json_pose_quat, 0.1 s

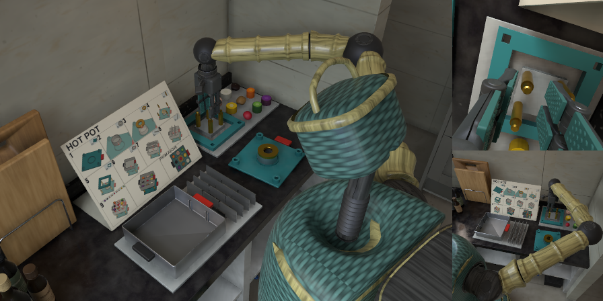R 828 -269 135, 0 0 -100, 98 21 0, 33. Base. Camera -230 523 1121, 58 -47 -67, -64 -77 -1
{"arm": {"position": [0.828, -0.269, 0.135], "rotation": [0.001, 0.629, 0.777, -0.002], "gripper": 0.033}, "base": [0.000, 0.000, 0.000]}

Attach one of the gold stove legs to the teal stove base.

{"arm": {"position": [0.829, -0.270, 0.127]}, "base": [0.000, 0.000, -0.001]}
